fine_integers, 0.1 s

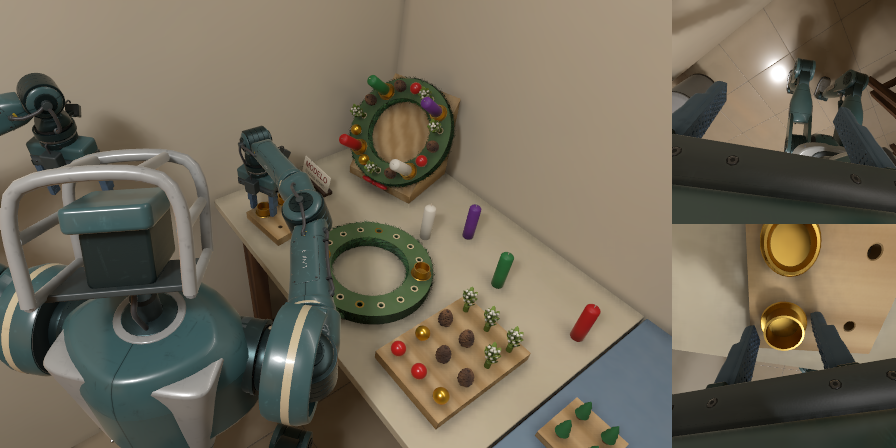R 590 21 844, 0 -1 -100, -34 -94 1, 53. L 302 286 1084, 0 0 -100, 0 -100 0, 110. Base. Camera -351 -334 1716, 72 12 -68, 19 -98 2
59011,2069,84418,30852,-5405,-40,5349,30197,28609,108381,31414,-12,-4,11000,0,0,0

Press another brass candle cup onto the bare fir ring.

59006,2065,84443,30851,-5405,-44,2805,30200,28609,108380,31414,-11,-5,11000,-5,0,0
